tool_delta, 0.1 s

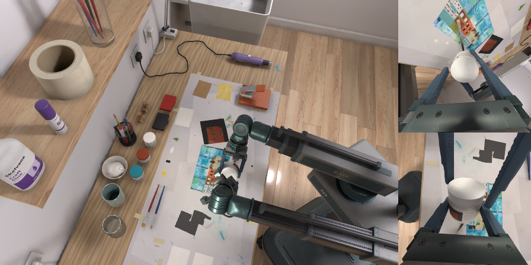R 138 1150 443, -13 90 -42, -95 1 31, 66. L 128 1110 416, 23 73 64, -63 -39 67, 80. Camera 1252, 1 88 48, 100 -1 0

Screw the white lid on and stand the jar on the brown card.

R500500500500500500490 L500500500500499446500
